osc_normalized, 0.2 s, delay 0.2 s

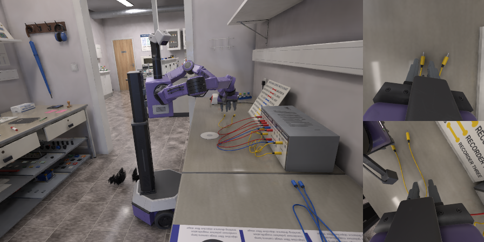R 535 -191 123, 26 33 -91, 79 -62 0, 26. L 550 5 60, 19 38 -91, 89 -45 0, 26. Base. Camera 11 -1473 486, 12 94 -31, 99 -15 -6

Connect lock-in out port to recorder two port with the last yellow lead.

[0.000, 0.000, 0.000, 0.000, 0.000, 0.000, 0.45, 0.006, 0.003, -0.074, 0.001, 0.001, 0.009, 0.44, 0.000, 0.000, 0.000]
